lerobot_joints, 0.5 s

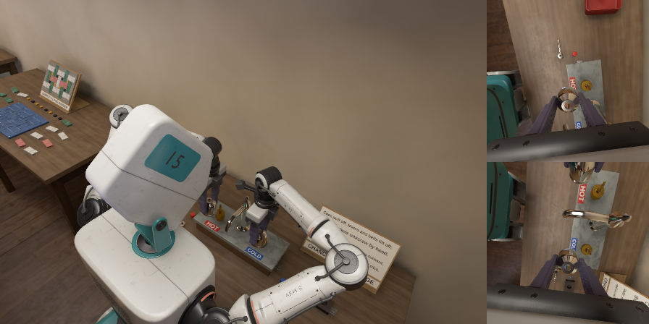R joints 121 33 -99 109 -63 90 -20, 384 -111 1059, -1 0 -100, 100 7 -1, 52. L joints 126 32 -104 111 121 -85 -11, 368 103 1059, -1 0 -100, 100 7 -1, 52. Torso joints 352. Base. Camera -149 -398 1886, 62 44 -65, 63 -77 7
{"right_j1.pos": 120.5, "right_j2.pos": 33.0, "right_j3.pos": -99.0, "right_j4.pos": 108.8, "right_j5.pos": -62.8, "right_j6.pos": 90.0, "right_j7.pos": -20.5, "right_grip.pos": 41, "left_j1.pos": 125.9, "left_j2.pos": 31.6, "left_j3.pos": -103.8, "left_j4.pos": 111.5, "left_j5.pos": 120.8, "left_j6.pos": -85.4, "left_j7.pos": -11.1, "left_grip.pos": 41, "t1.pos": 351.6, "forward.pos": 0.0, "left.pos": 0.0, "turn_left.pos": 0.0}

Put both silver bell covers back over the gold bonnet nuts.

{"right_j1.pos": 113.3, "right_j2.pos": 26.4, "right_j3.pos": -103.0, "right_j4.pos": 96.2, "right_j5.pos": -69.6, "right_j6.pos": 85.9, "right_j7.pos": -27.4, "right_grip.pos": 33, "left_j1.pos": 118.5, "left_j2.pos": 28.6, "left_j3.pos": -108.6, "left_j4.pos": 101.0, "left_j5.pos": 113.7, "left_j6.pos": -82.0, "left_j7.pos": -19.3, "left_grip.pos": 33, "t1.pos": 351.6, "forward.pos": -0.1, "left.pos": 0.0, "turn_left.pos": 0.0}
